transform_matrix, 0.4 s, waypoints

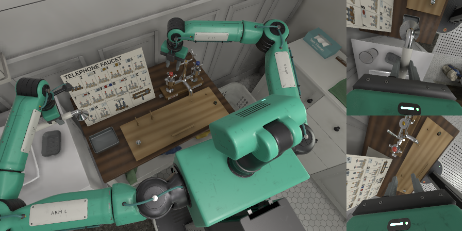R 606 -33 349, 0 0 -100, -70 -72 0, 39. L 506 499 343, 0 0 -100, -99 -13 0, 23. Base. Camera -6 270 1141, 41 -23 -88, -38 -92 7
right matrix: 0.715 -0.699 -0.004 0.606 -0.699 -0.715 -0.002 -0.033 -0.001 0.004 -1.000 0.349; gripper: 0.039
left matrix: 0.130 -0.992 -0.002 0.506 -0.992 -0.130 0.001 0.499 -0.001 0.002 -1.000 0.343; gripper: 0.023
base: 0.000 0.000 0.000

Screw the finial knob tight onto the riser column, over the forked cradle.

right matrix: 0.964 -0.265 0.000 0.550 -0.265 -0.964 0.002 0.042 -0.001 -0.002 -1.000 0.318
left matrix: 0.130 -0.992 -0.001 0.506 -0.992 -0.130 0.000 0.498 0.000 0.001 -1.000 0.344; gripper: 0.000
